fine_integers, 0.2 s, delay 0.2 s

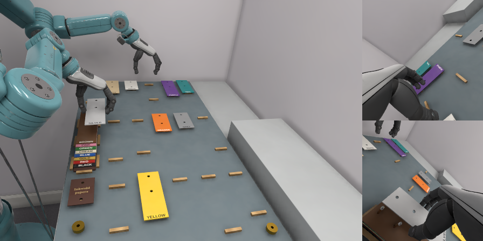R 362 94 103, 0 0 -100, 100 0 0, 52, tips 15 15 126, 21 82 125, 4 82 125. L 560 407 103, 0 0 -100, -100 0 0, 65, tips 15 -7 124, 22 -86 126, 4 -87 126. Base. Camera 413 -629 512, 26 81 -52, 97 -24 10
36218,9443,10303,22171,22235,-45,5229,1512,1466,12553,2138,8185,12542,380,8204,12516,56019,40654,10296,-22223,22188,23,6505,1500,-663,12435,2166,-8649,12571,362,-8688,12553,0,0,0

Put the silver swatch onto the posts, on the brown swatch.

36061,9974,10388,22314,22196,41,3756,1492,2185,12510,2114,7900,12518,386,7901,12471,56024,40640,10302,-22224,22190,17,6518,1482,-665,12430,2162,-8646,12569,366,-8686,12553,2,-1,0
